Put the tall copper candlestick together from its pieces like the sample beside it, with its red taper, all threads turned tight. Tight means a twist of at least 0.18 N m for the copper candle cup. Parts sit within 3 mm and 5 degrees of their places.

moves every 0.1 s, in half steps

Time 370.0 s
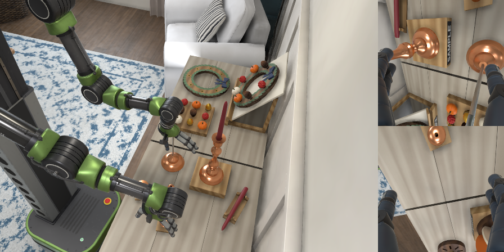C550 R485767361502600499592497460126t500425646i512574647m488574647e414684378 L504767446544588481419548535126t500575645i512426647m488426647e410719487

R484472504499500496500t500501500i500499500m500499500 L496498501t500499500i500501500m500501500
R503474500496500484500t500509500i500491500m500491500 L493490501499500496500t500491500i500509500m500509500
R526468495491502467500t500512500i500488500m500488500 L487472504495500488500t500488500i500512500m500512500
R520474495488500457500t500511500i500489500m500489500 L480456508491500481500t500489500i500511500m500511500
R499486501488500454500t500510499i500490499m500490499 L470444509490502474500t500489500i500511500m500511500
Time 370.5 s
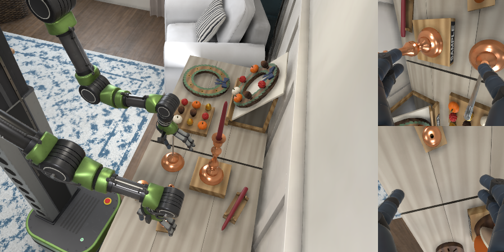C550 R484770362506600498591494460109t500436646i512562647m488562647e410690379 L503764446548586479421552534109t500564646i512438647m488438647e406720488

R510474496487500447500t500511500i500489500m500489500 L460432507489506470500t500489500i500511500m500511500
R506470497487500447500t500511500i500489500m500489500 L449448489494516473500t500489500i500511500m500511500
R501472499487500447500t500512500i500488500m500488500 L442480466501528477500t500489500i500511500m500511500
R486464502487500447500t500501500i500499500m500499500 L438510448509540483500t500489500i500511500m500511500
R473456506488500449500t500510500i500492500m500492500 L435526438512546486500t500489500i500511500m500511500
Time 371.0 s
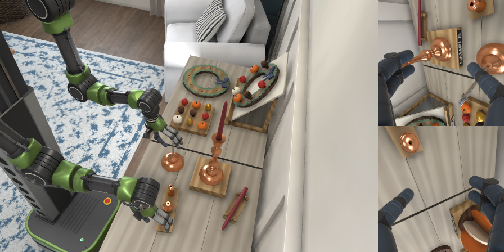C550 R484765361542590489582457462081t500450646i512548647m488548647e389708384 L493756442558576469438565544073t500546646i512455647m488455647e394723493

R456444511488500451500t500504500i500496500m500496500 L433530436513548488500t500496500i500503500m500503500
R446428512488500451500 L430530436513548488500i500501500m500501500
R450408499486492456500t500507499i500494499m500494499 L430530436513548488500t500497499i500503499m500503499
R463394477485482460500t500500499i500499500m500499500 L430530436513550488500t500485498i500512499m500512499
R481380455482474465500t500499500 L432532438513550488500t500497500i500503500m500503500
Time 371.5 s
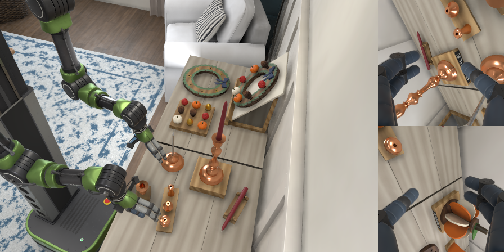C550 R477748361568572485567431471067t500458645i512542646m488542646e367719389 L480762429552575458462564567054t500535645i512464646m488464646e387723495

R492376442480468467500t500497500 L435532438513550488500
R498372436477466469500 L433532439512548486500
R498370433477464469500 L433530439512548486500
R497368435477464469500 L430528439512548486500
R497368435477464469500 L430528439513548488500
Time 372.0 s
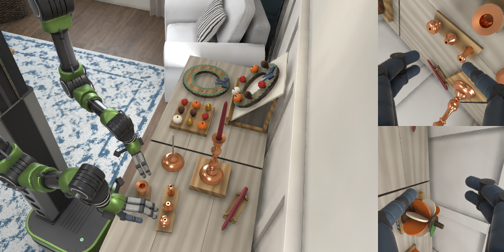C550 R477722348584554494554416497070t500456645i512543647m488543647e366719385 L467767416543574449492560580060t500539646i512462647m488462647e384723498

R498366439477464469500 L430528439513548488500
R501366442476466471500 L432528441512550486500
R505362452474466472500 L430528442512550486500
R509360462470468473500 L432528443512550486500
R514358479466472475500 L430528442512548486500
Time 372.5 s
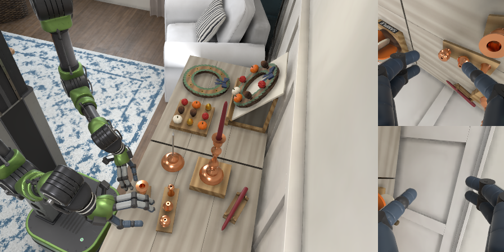C550 R479695338592538507535409523070t500456645i512543647m488543647e373715376 L454773405531576443524552582060t500539646i512462647m488462647e383723498

R517356492461476476500 L432528443512548486500
R521354511460480477500 L430528442512548486500
R526356525458482478500 L430526442512548486500
R527358538456484478500 L429526443512548486500
R526360549456486478500 L430526445512548486500
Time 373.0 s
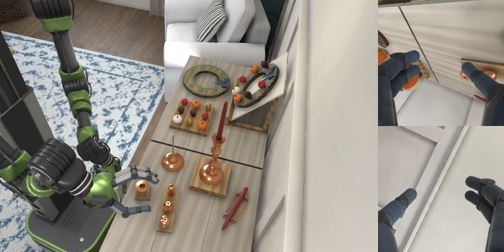C550 R484667341596526511517416551070t500456645i512543647m488543647e384708370 L441778393520578441554541573060t500539646i512462647m488462647e384723496

R524364559456488478500 L429526443512548486500
R524364565456490478500 L430526445512548486500
R523366569456490478500 L429526443512550486500
R523366569456490478500 L429524443512550486500
R521368570457488480500 L433524448512546486500
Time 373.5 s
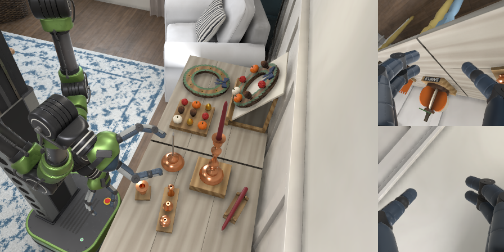C550 R489640353598516512501434575070t500456645i512543647m488543647e398699373 L427783381508582443579529554060t500539646i512462647m488462647e385723490

R520368569457488480500 L437522452510540488500
R517382563462490483500 L453516467507530490500
R513404553468492486500 L470510482504518496500
R507436537479496489500
R503464521
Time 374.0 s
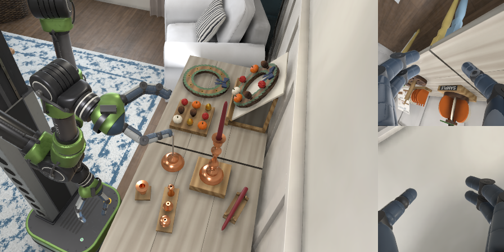C550 R493620363598509515491453588070t500456645i512543647m488543647e410689378 L420785376503584446588523541060t500539646i512462647m488462647e385722485

R498484510
hold
hold
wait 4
R494498505 L496502501
hold
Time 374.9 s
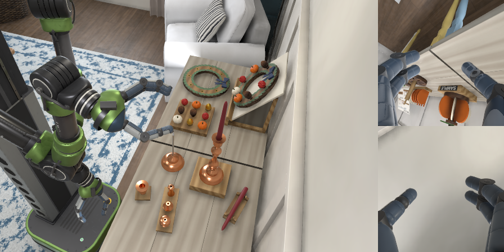C550 R493619364599508515490454588070t500456645i512543647m488543647e411689379 L420785376503584446588524541060t500539646i512462647m488462647e385722485

hold
L494502503
hold
L496502501
R496500501
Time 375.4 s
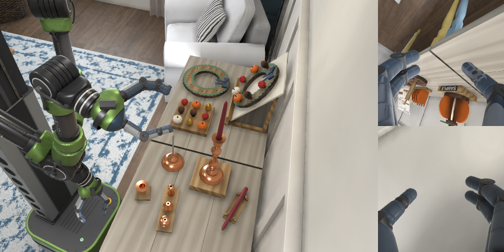C550 R493619364599508515490454588070t500456645i512543647m488543647e411689379 L420785376503584446588524541060t500539646i512462647m488462647e385722485

B501500501
B506498509
B514495521
B523491535
R507504499 B531489547
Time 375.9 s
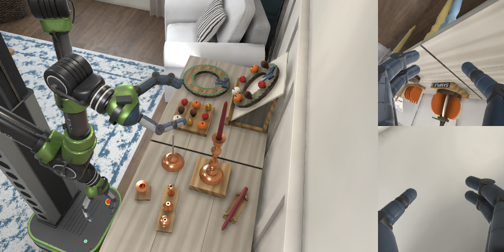C550 R502618371597508522484454587070t500456645i512543647m488543647e418689379 L430785377507584446585523547060t500539646i512462647m488462647e388722484

B539487558
B545486567
B550485574
B552484579
B553484580
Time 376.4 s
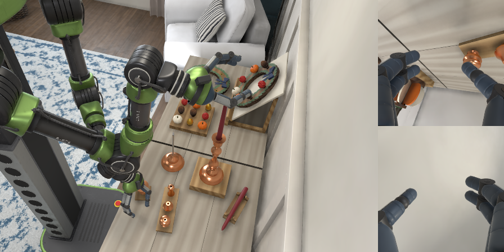C550 R537619394590508543465453581070t500456645i512543647m488543647e454689384 L464786384518584449572523565060t500539646i512462647m488462647e399722479

B552484579
B550485576
B546485570
B541487562
B534489552
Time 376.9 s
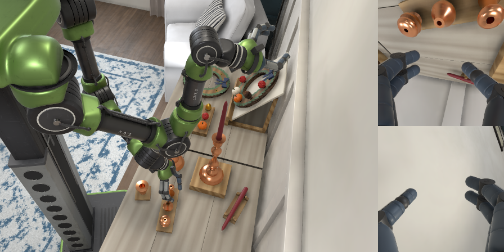C550 R568619433574508567443453568070t500456645i512543647m488543647e489689400 L501786403532584457551523583060t500539646i512462647m488462647e411722477

B526491540
B516494526
B509497514
hold
R491496505499500499500
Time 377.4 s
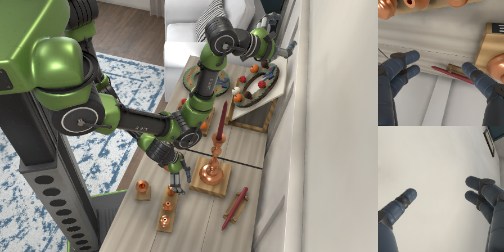C550 R575619446569508572439454564070t500456645i512543647m488543647e500688410 L509786411535584458545524586060t500539646i512462647m488462647e415723478

hold
hold
hold
hold
hold
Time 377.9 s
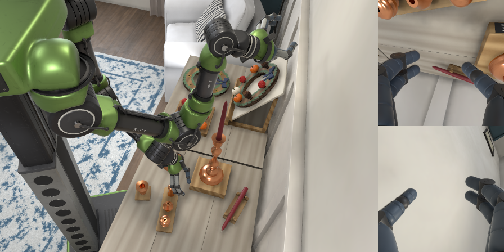C550 R575619444569508571439454564070t500456645i512543647m488543647e500688409 L509786410535584459545523586060t500539646i512462647m488462647e416722477

hold
hold
hold
R494500500
hold
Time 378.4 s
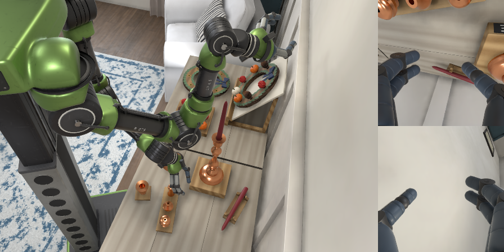C550 R574619444569508572439454564070t500456645i512543647m488543647e500688409 L509785410535584459545523586060t500539646i512462647m488462647e416722477

hold
R496500504 L488504484504508499500
L475506464509518498500
L463512439514528495500
L455514425517534492500
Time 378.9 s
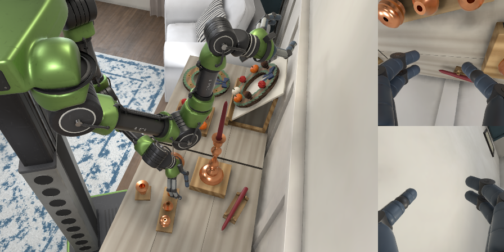C550 R574619445569508572439454564070t500456645i512543647m488543647e500688409 L507786406533585459552520583060t500539646i512462647m488462647e416722476

L451518414519536491500
R496500501 L448518412520538492500
L447520413519538494500
L450520416519538494500
L456520429516534494500
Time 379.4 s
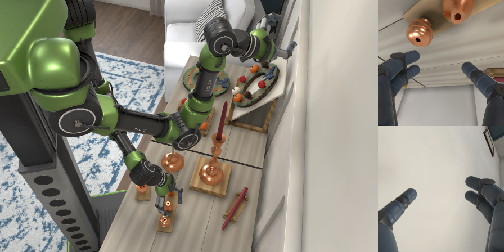C550 R574619444569508572439454564070t500456645i512543647m488543647e500688409 L497790387527589464573505568060t500539646i512462647m488462647e419721468

L464520443514528495500
L476514465510518496500
hold
L492504494501504499500
L494502500
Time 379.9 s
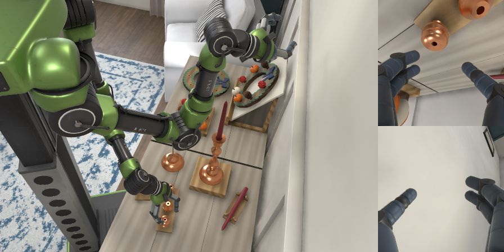C550 R574619444569508572439454564070t500456645i512543647m488543647e500688409 L493793381525591467580500560060t500539646i512462647m488462647e420719463

hold
L497500503
hold
hold
L498500504
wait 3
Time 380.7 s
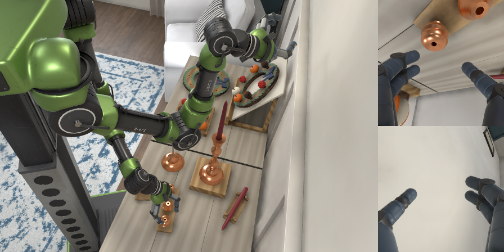C550 R574619444569508572439454564070t500456645i512543647m488543647e500688409 L493793381525591466580500560060t500539646i512462647m488462647e420720463

L497500503
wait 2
L483514502
L472532499
L470552500
L480562499
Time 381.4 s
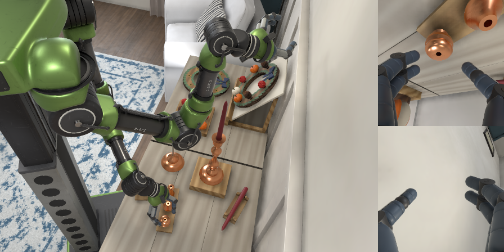C550 R574619444569508572439454564070t500456645i512543647m488543647e500688409 L491796381525591466580500560060t500539646i512462647m488462647e419720463

L490560501
L494550503
L496532504
hold
hold
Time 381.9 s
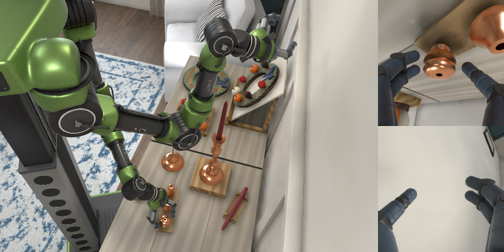C550 R574619444569508572439454564070t500456645i512543647m488543647e500688409 L490805381525591466580500560060t500539646i512462647m488462647e421719460

hold
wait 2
Lt500496500i500504500m500504500
Lt500495500i500505500m500505500
Lt500495500i500505500m500505500
Lt500495500i500505500m500505500
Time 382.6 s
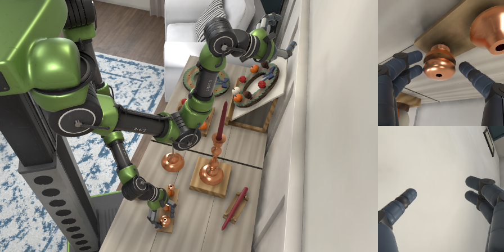C550 R574619444569508572439454564070t500456645i512543647m488543647e500688409 L490806381525591466580500560051t500535646i512466647m488466647e421719460

Lt500495500i500505500m500505500
Lt500495500i500505500m500505500
Lt500494500i500505500m500505500
Lt500494500i500505500m500505500
Lt500497500i500502500m500505500
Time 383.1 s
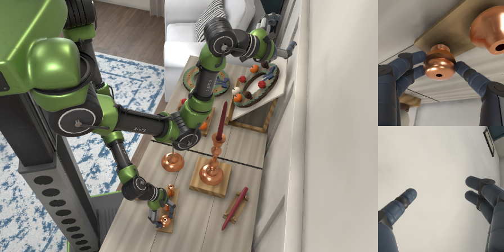C550 R574619444569508572439454564070t500456645i512543647m488543647e500688409 L490805381525591466580500560039t500528646i512472647m488472647e421719460

Lt500497499i500503499m500502499
Lt500492497i500506498m500506498
Lt500486495i500510497m500509497
L496496501t500486496i500510498m500510498
L497478500t500489497i500509498m500508498
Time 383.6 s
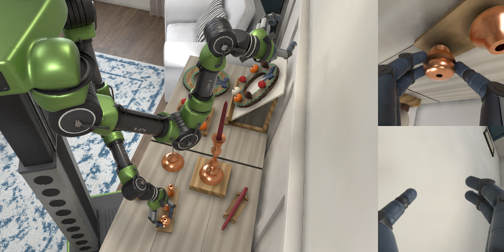C550 R574619444569508572439454564070t500456645i512543647m488543647e500688409 L490805381525591466580500560036t500526645i512473646m488473646e421719460

L497454503t500492498i500507498m500507498
L500428508499502499500
L501410521
L504404548t500490498i500508499m500508499
L507402575500502500500t500489497i500509498m500509498
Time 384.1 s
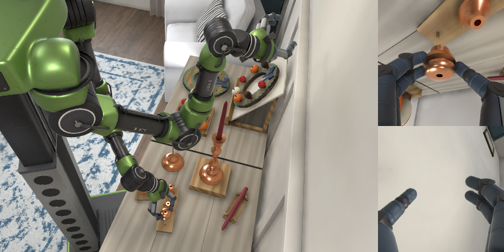C550 R574619444569508572439454564070t500456645i512543647m488543647e500688409 L490790385525590466581500559036t500526645i512473646m488473646e417721467

L512406598t500488497i500510498m500510498
L511410609500502500500
L511416615500502500500
L509418619
L509420619
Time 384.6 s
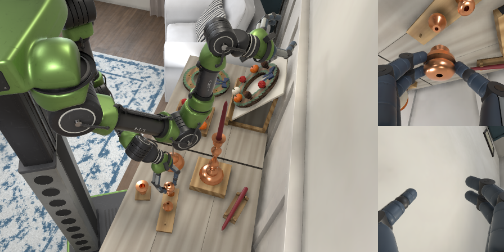C550 R574619444569508572439454564070t500456645i512543647m488543647e500688409 L493773406524591465581501558036t500526645i512473646m488473646e409723483

L508420621
L506422619
L505422621
L503422622
L502422623
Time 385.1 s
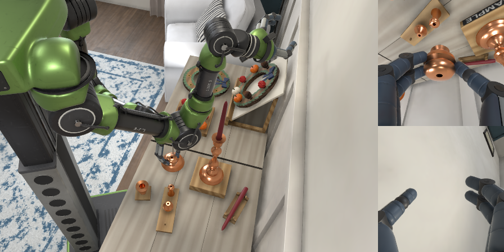C550 R574619444569508572439454564070t500456645i512543647m488543647e500688409 L495757430524591465582501558036t500526645i512473646m488473646e398723493

L501426625
L501432625
L498444624499498499500
L496458620
L496476605501496499500
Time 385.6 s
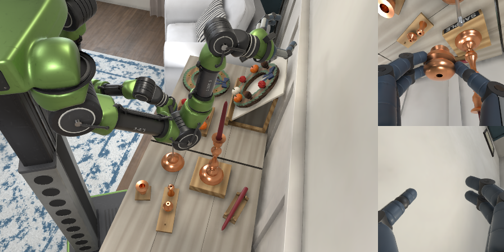C550 R574619444569508572439454564070t500456645i512543647m488543647e500688409 L495745454525590465581501558036t500526645i512473646m488473646e388721493

L495492583
L495500554
L496504528
hold
hold
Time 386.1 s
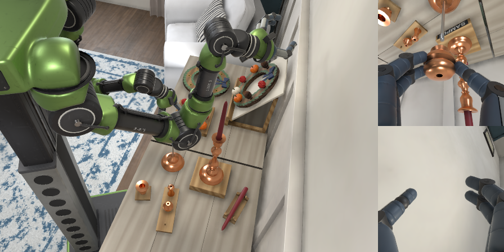C550 R574619444569508572439454564070t500456645i512543647m488543647e500688409 L495744462525591466580500559036t500526645i512473646m488473646e384720491

hold
L497502503
hold
L497504503
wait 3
L494514505503500500500
L493524507508500500500
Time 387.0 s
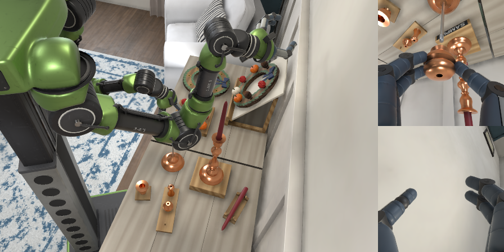C550 R574619444569508572439454564070t500456645i512543647m488543647e500688409 L495745462525591466580500559036t500526645i512473646m488473646e383720491

L494532505
L496536504
L497544503
L497558503
L497580503t500492498i500507498m500507498
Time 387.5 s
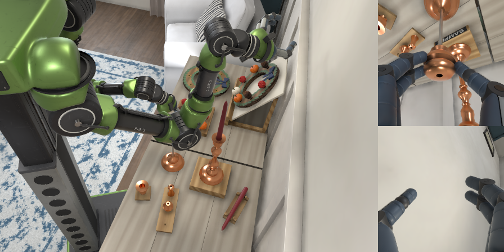C550 R574619444569508572439454564070t500456645i512543647m488543647e500688409 L495754463525592469580498559036t500526645i512473646m488473646e382720492

L496602504
L494616503
L496622501t500491498i500508498m500508498
L496624501t500489497i500509498m500509498
L497622503t500488497i500510498m500510498
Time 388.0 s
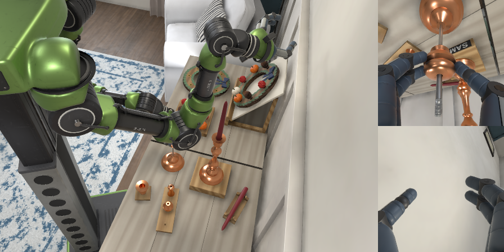C550 R574619444569508572439454564070t500456645i512543647m488543647e500688409 L495774463525592470580498559036t500526645i512473646m488473646e380719492

L497614503
L497600503
L496578501
L496554501
L496530501
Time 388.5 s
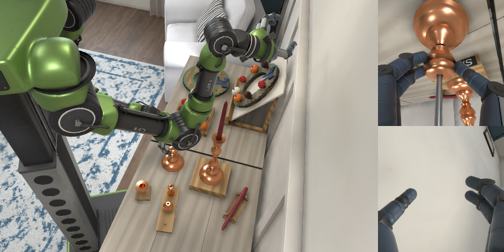C550 R574619444569508572439454564070t500456645i512543647m488543647e500688409 L495793463525592469580498559036t500526645i512473646m488474646e383720492

Lt500490498i500508498m500508498
Lt500492498i500507498m500507498
Lt500491498i500508498m500508498
Lt500489497i500509498m500509498
L497506503t500488497i500510498m500510498
Lt500491497i500507498m500507498
Lt500497500i500502500m500502500
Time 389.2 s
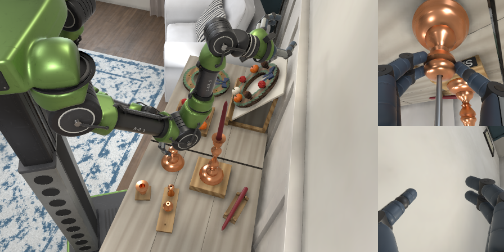C550 R574619444569508572439454564070t500456645i512543647m488543647e500688409 L495794463525592469580498559035t500526645i512473646m488474646e383720492

Lt500501500i500499500m500499500
Lt500503500i500498500m500498500
Lt500504500i500497500m500497500
Lt500504500i500496500m500496500
Lt500511500i500490500m500488500
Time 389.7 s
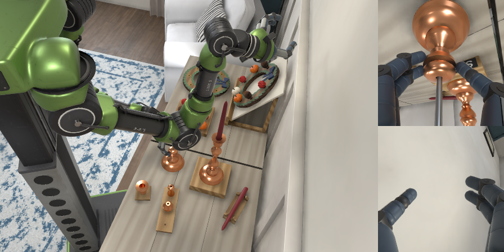C550 R574619444569508572439454564070t500456645i512543647m488543647e500688409 L495794463525592470580498559043t500531645i512470646m488470646e383720492

hold
Lm500493500
hold
L494500505
L484494521
